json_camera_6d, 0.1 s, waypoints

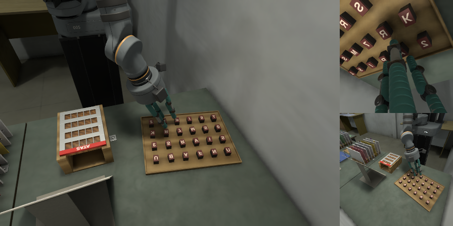R -13 18 723, 33 59 74, -91 40 10, 38. Camera 562, 5 -70 -71
{"arm": {"position": [-0.013, 0.018, 0.723], "rotation": [0.239, 0.706, -0.667, -0.912, 0.399, 0.096], "gripper": 0.038}}

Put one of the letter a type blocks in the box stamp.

{"arm": {"position": [-0.014, 0.018, 0.723], "rotation": [0.239, 0.705, -0.667, -0.912, 0.399, 0.096], "gripper": 0.024}}
